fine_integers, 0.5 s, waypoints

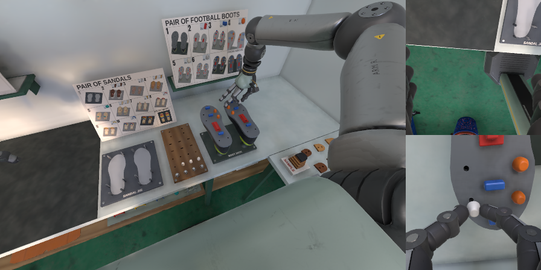R 609 -416 166, 0 4 -100, 1 100 4, 10, tips 0 -14 145, 23 93 137, 0 14 146, -23 98 133. L 453 424 333, 0 0 -100, 0 -100 0, 126, tips 0 76 145, 23 -74 147, 0 -74 147, -23 -74 147. Base. Head -21 53. Camera 124 -27 660, 56 -22 -80, -36 -93 0
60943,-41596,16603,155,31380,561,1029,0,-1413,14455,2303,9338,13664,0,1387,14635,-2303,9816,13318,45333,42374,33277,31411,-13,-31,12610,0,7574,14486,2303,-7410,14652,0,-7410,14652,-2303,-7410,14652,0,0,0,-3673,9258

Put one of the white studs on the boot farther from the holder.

61040,-41873,16079,165,31344,487,0,0,-923,14214,2303,9330,13672,0,586,14334,-2303,9863,13303,45325,42377,33288,31416,-13,-47,12610,0,7574,14486,2303,-7410,14652,0,-7410,14652,-2303,-7410,14652,-8,8,2,-3669,9257
